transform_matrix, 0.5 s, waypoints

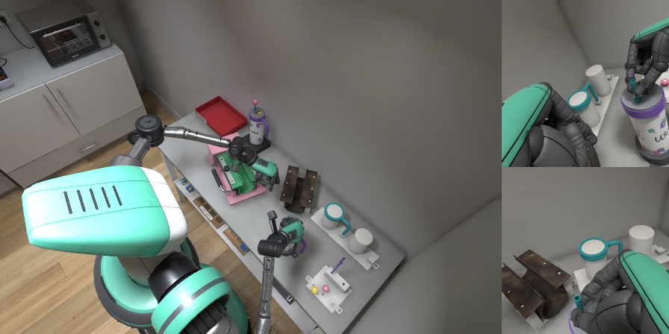R 470 -128 245, 40 58 -71, 83 -56 0, 0, tips 16 37 124, 16 56 126, 6 44 71, -10 41 62, -21 39 57. L 496 4 286, -5 -34 -94, -59 77 -24, 0, tips 21 -44 80, 18 -48 125, 6 -43 74, -10 -40 66, -22 -39 60. Base. Camera 33 -390 1265, 39 43 -81, 75 -66 1
right matrix: 0.394 0.829 0.397 0.470 0.588 -0.559 0.585 -0.128 0.707 0.003 -0.708 0.245; gripper: 0.000; thumb: 0.016 0.037 0.124; index: 0.016 0.056 0.126; middle: 0.006 0.044 0.071; ring: -0.010 0.041 0.062; little: -0.021 0.039 0.057
left matrix: -0.806 -0.590 -0.053 0.496 -0.542 0.771 -0.335 0.004 0.238 -0.241 -0.941 0.286; gripper: 0.000; thumb: 0.021 -0.044 0.080; index: 0.018 -0.048 0.125; middle: 0.006 -0.043 0.074; ring: -0.010 -0.040 0.066; little: -0.022 -0.039 0.060
base: 0.000 0.000 0.000

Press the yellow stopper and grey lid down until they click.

right matrix: 0.398 0.829 0.392 0.470 0.589 -0.559 0.584 -0.128 0.703 -0.002 -0.711 0.242; thumb: 0.016 0.036 0.124; index: 0.016 0.058 0.126; little: -0.020 0.039 0.057
left thumb: 0.022 -0.044 0.081; index: 0.017 -0.048 0.124; middle: 0.006 -0.044 0.074
